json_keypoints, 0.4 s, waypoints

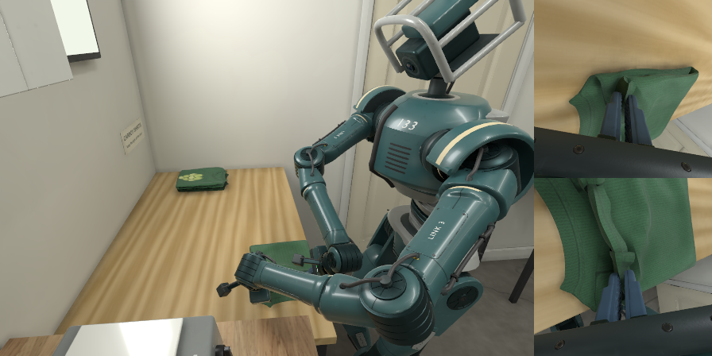R 322 70 840, 21 -56 -80, 4 -81 58, 6. L 460 86 839, -13 -58 -81, 6 -82 58, 7. Base. Camera 483 679 1458, -6 -90 -44, -100 7 -2
{"right": {"points": [296.9, 137.5, 936.3, 321.8, 80.8, 832.7, 322.9, 59.3, 848.1]}, "left": {"points": [475.7, 155.6, 936.0, 460.8, 75.2, 847.1, 459.3, 97.0, 831.7]}, "base": [0.0, 0.0, 0.000]}

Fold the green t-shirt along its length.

{"right": {"points": [296.7, 137.4, 937.1, 321.4, 85.6, 830.0, 323.0, 54.4, 852.3]}, "left": {"points": [475.3, 155.3, 936.8, 460.7, 70.6, 851.0, 458.5, 101.3, 829.3]}}
